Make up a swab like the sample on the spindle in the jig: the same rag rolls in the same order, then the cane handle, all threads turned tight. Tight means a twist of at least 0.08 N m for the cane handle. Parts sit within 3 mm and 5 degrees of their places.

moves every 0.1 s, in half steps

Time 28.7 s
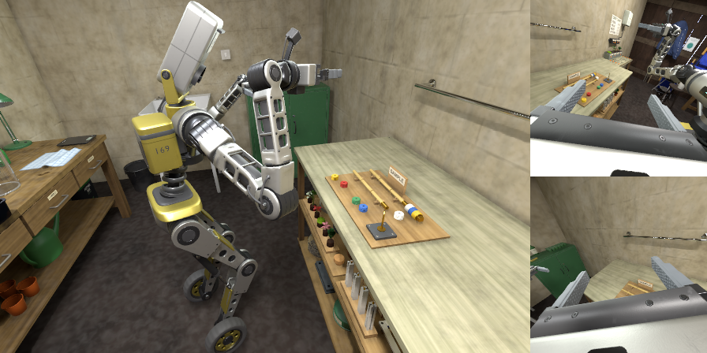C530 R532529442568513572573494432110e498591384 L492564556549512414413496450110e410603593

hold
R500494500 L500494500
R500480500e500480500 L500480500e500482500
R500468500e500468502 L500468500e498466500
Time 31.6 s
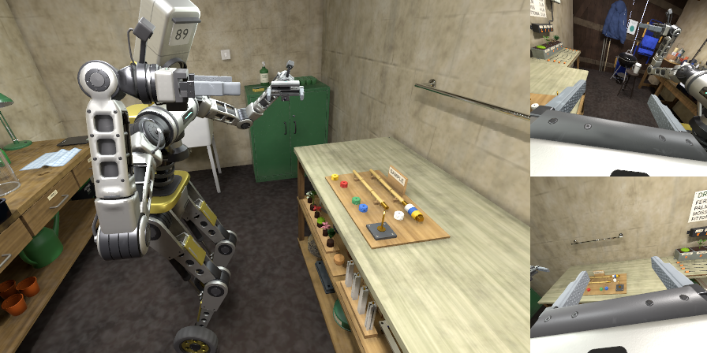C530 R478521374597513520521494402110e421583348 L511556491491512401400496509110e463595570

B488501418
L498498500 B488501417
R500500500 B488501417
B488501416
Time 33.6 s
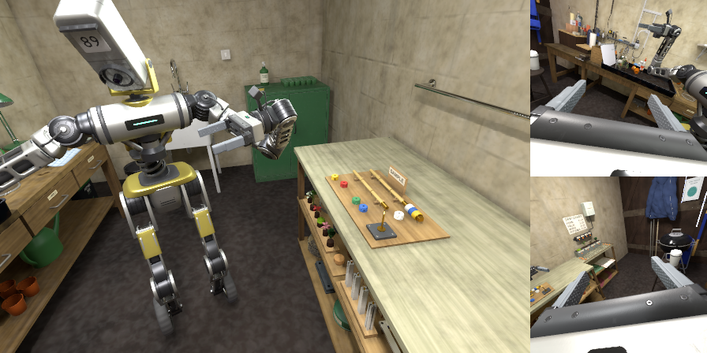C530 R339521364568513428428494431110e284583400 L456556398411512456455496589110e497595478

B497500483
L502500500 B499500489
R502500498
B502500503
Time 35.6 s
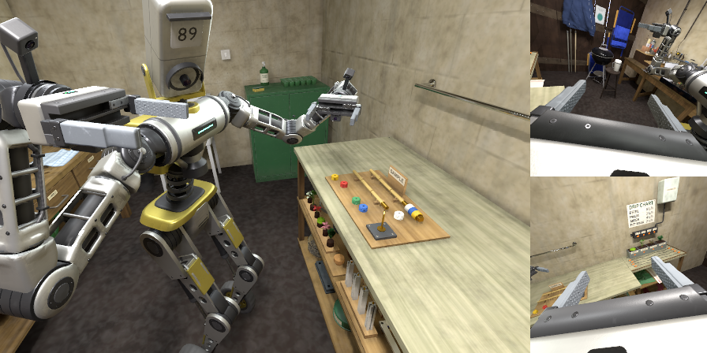C530 R472521325599513489490494401110e399583319 L539556427461512409408496539110e518595512

L498498500 B542503571
B539503566
B536502560
B532501553
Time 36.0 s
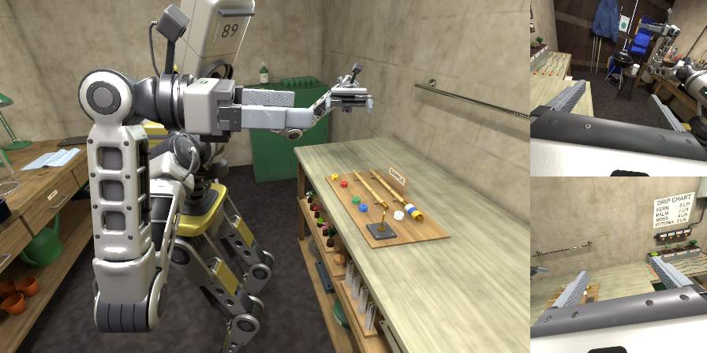C530 R511521332599513508509494401110e442583312 L556556445480512403402496520110e519595525

B528501546
L500500498 B523501538
B517501530
R496500498 B512500521
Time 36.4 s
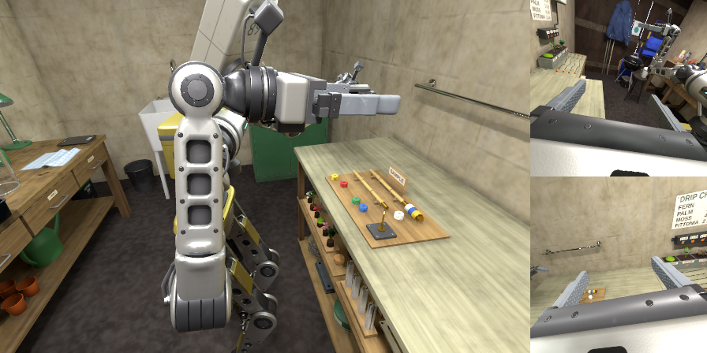C530 R531521339597513519520494402110e467583312 L565556456490512401401496509110e519595532

L496498498 B507500511
hold
hold
hold
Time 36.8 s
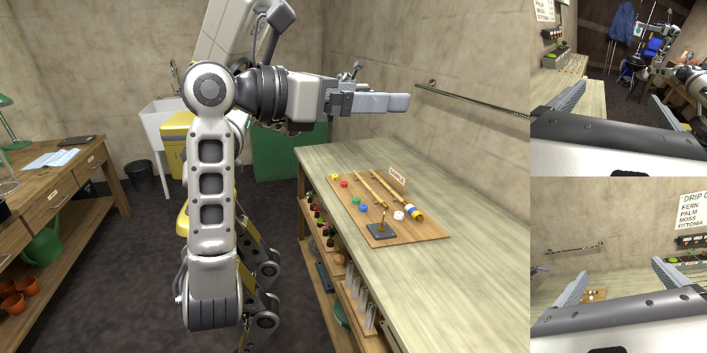C530 R533521339597513520521494402110e472583312 L565556457491512401400496508110e519595533

hold
hold
L502518512508490506460
L502540528516478512460
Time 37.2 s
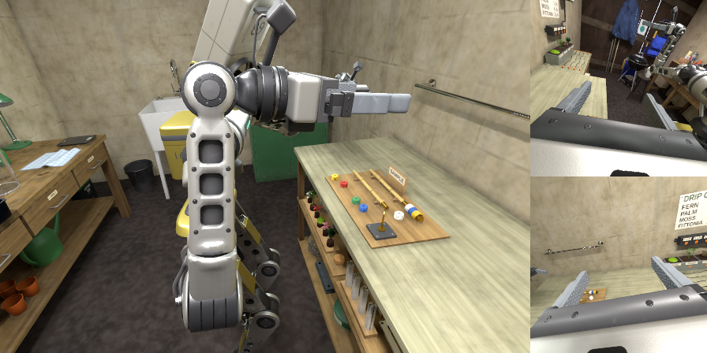C530 R533521339597513520521494402110e472583312 L565558459496516401400493503077e517595535

L502558542522466516460
L504572550528458520474
L504578554532456522500
L504578558532456522500
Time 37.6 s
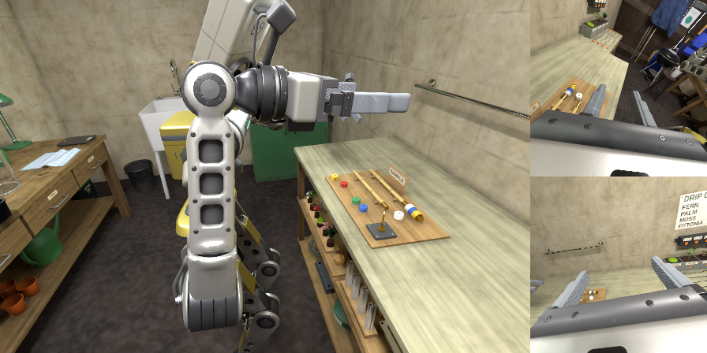C530 R533521339597513520521494402110e472583312 L566574470522538410407481469044e503592549

L504578558532456522500
L502580560532456522500
L500580562532456522500
L500578562532456522500
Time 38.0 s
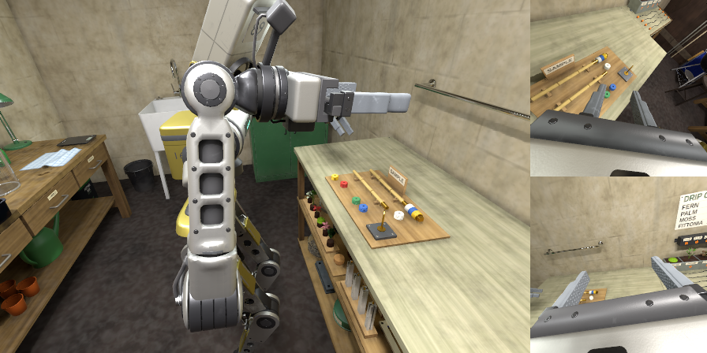C530 R533521339597513520521494402110e472583312 L566592483541562433427478435044e490583560

L498578562532456522500
L498576562532454522500
L496570556532454524500
L496564548530456522500
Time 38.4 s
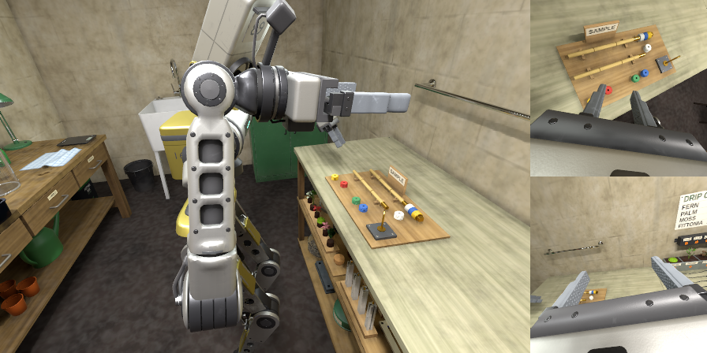C530 R533521339597513520521494402110e472583312 L566608496546582466457487411044e487578562

L496570540526464518500
L496578536520472514500
L498580526514478512500
L498576514512482508500
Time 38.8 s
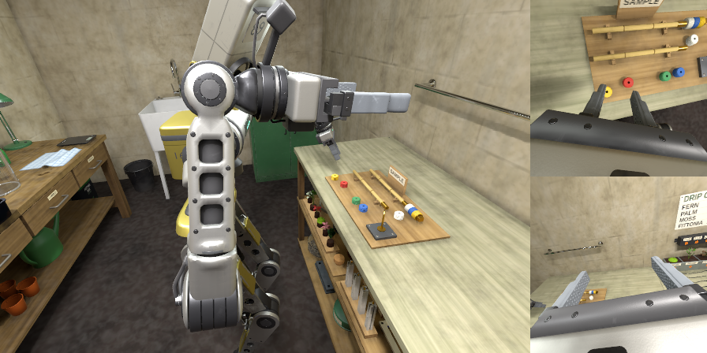C530 R533521340597513520521494402110e472583312 L565627503542590488478497402044e490585559

L498562506510488506500
L498544504506492504500
L498522502504496502500
hold
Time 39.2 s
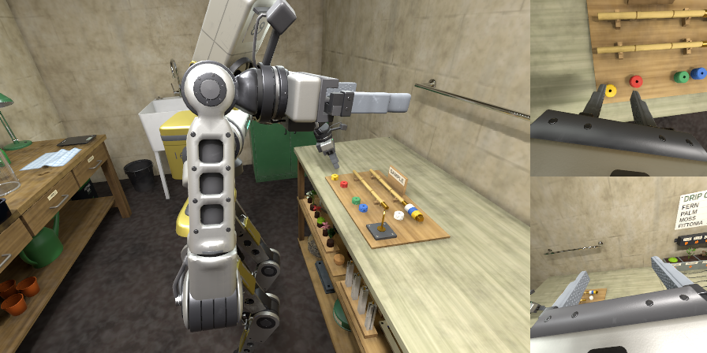C530 R533521340597513520521494402110e472583312 L565633503540591493482500402044e491588557

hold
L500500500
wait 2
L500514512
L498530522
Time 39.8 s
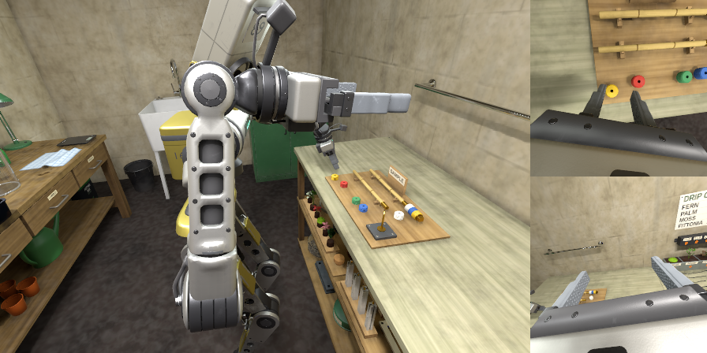C530 R533521339597513520521494402110e472583312 L565635505540591493482500402044e490588558

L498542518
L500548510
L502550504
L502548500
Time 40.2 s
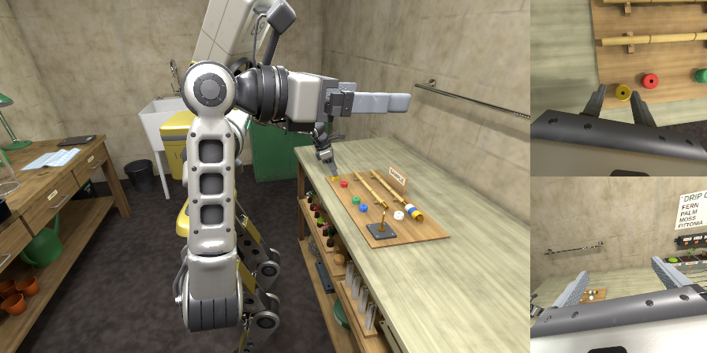C530 R533521339597513520521494402110e472583312 L565646507540591493482500402044e487591557

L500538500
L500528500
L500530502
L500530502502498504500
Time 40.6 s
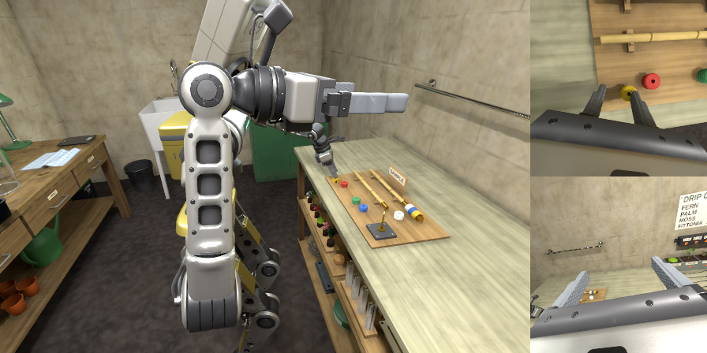C530 R532521339597513520521494402110e472583312 L565646507541591491482499402044e487591557

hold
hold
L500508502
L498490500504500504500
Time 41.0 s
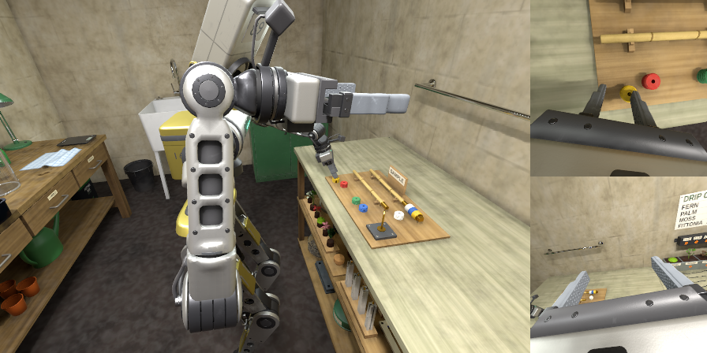C530 R533521339597513520521494402110e472583312 L565646507539592492482499402044e488591557

L498480490504510502500
L498478480504520500500
L496488478504522500500
L496496482502518502500
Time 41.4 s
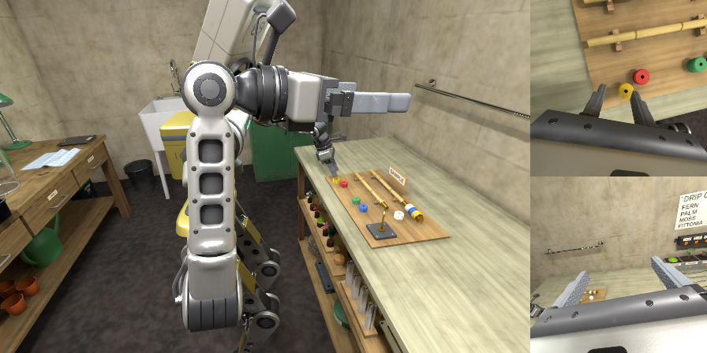C530 R533521339597513520521494402110e472583312 L564643503538592489469501405044e489590557

L498496490
L500498496500502500500
hold
hold
L500514490498504498500
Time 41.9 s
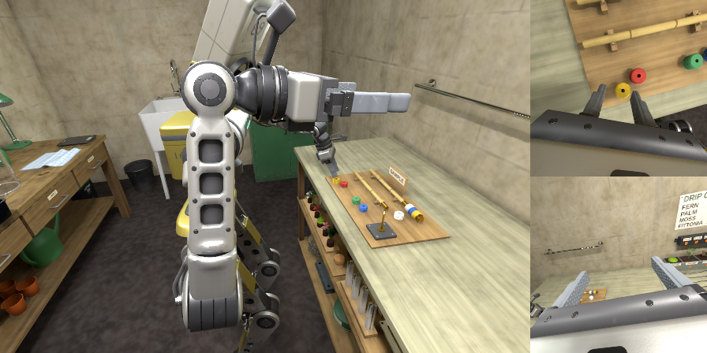C530 R533521339597513520521494402110e472583312 L564643502537592488467501406044e489590557

L502526482498506498500
L502534486
L502532494
L502520498
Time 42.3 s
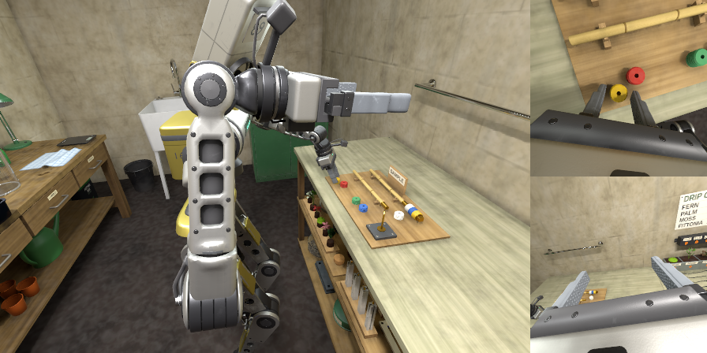C530 R533521339597513520521494402110e472583312 L564649499538592486464500407044e490594555

hold
hold
hold
L500500502500500500476
hold
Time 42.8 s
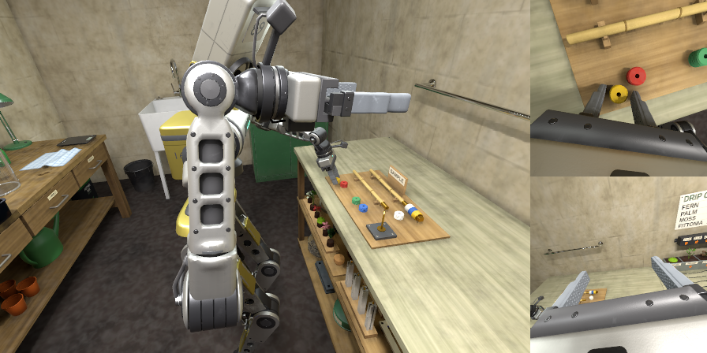C530 R533521339597513520521494402110e472583312 L565650499538592486464500407029e490594555

hold
hold
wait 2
L500476498
L500452492
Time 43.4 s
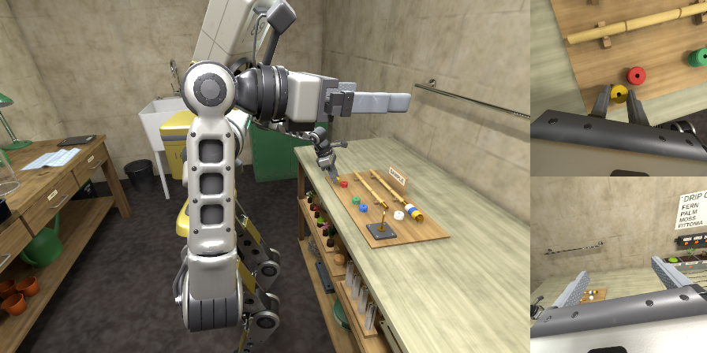C530 R533521340597513520521494402110e472583312 L564648499538592486464500407029e490594555

L506442468
L512444440
L516458416
L518474404
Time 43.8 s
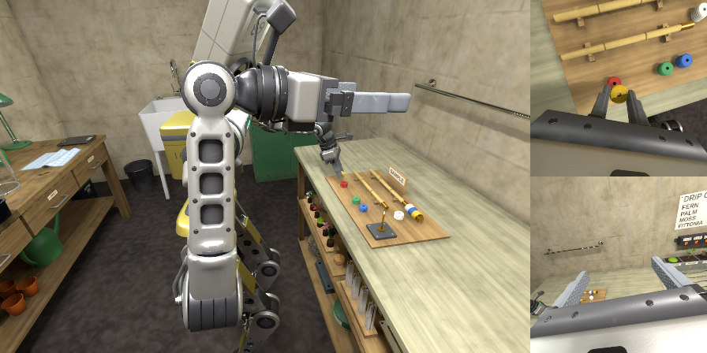C530 R533521339597513520521494402110e472583312 L567637488538592486464500407029e499597549

L520482400
L520482400
L520482398
L518482398
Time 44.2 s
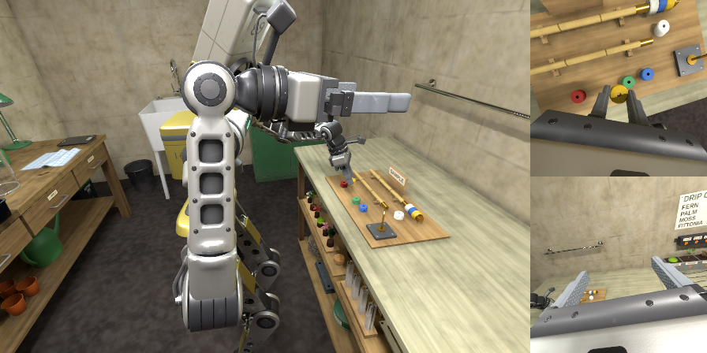C530 R533521339597513520521494402110e472583312 L571633465537592486464500407029e513604531

L518482400
L520482400
L520482400498502500500
L518482402e544474422
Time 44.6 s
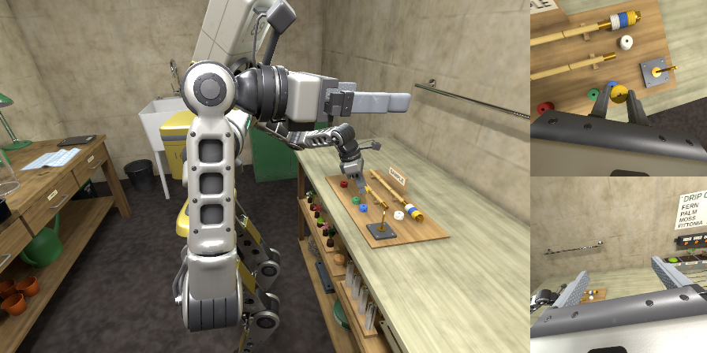C530 R533521339597513520521494402110e472583312 L576628440537592485464500407029e527602507

L516484410e538470432
L514488420
L510496436
L508500456
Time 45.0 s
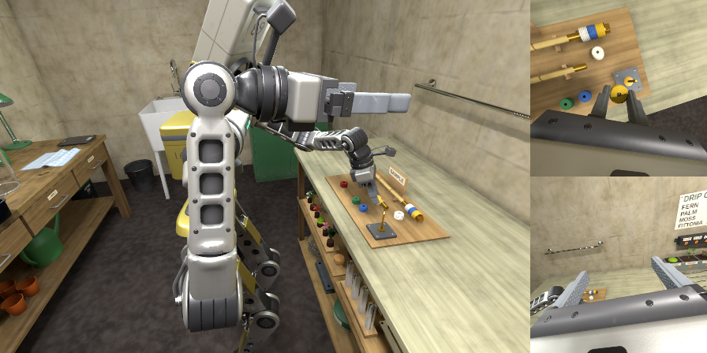C530 R533521339597513520521494402110e472583312 L579627426537592485463500407029e531598497

L506500478
L502500494
hold
hold
hold
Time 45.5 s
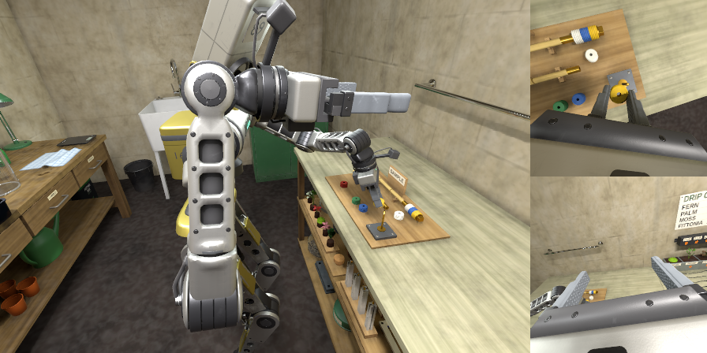C530 R533521339597513520521494402110e472583312 L579627423537592485463500407029e531598494

L506502490
L512502478
L512502476
L510504480
